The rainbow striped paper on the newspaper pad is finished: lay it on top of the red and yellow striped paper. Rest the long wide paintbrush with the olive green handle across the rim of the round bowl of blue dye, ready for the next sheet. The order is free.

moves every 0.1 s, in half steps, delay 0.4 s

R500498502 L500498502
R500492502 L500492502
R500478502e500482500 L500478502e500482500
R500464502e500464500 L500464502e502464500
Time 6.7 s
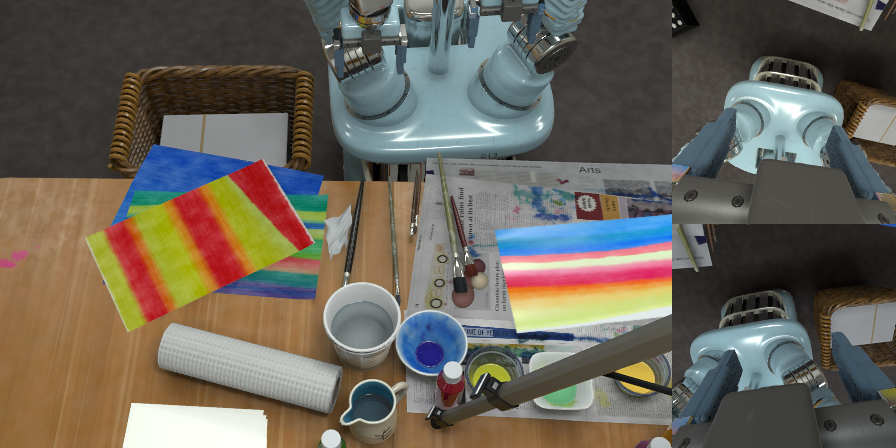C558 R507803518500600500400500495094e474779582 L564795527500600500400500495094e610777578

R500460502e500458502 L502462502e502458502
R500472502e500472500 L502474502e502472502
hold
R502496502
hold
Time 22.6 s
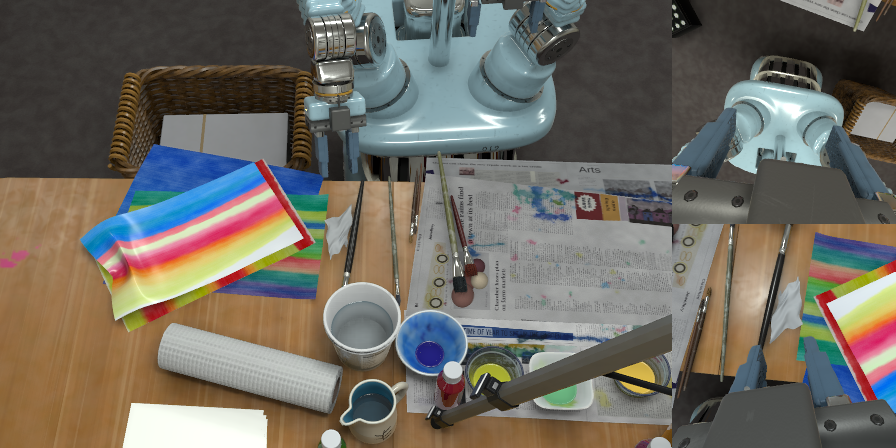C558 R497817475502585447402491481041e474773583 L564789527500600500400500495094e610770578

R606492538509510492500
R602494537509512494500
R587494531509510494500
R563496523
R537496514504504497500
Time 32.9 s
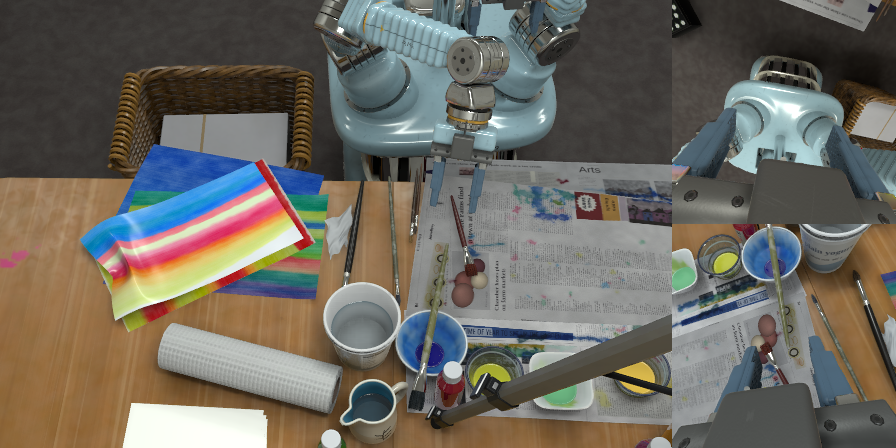C558 R537802444486579440403500523050e498785535 L564789527500600500400500495094e610770578

hold
hold
hold
hold
hold
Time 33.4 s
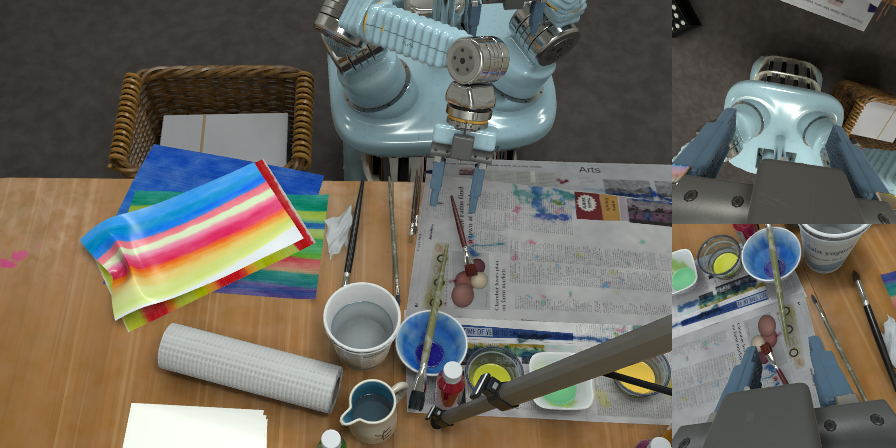C558 R537802444486579440403500523050e498785535 L564789527500600500400500495094e610770578

done
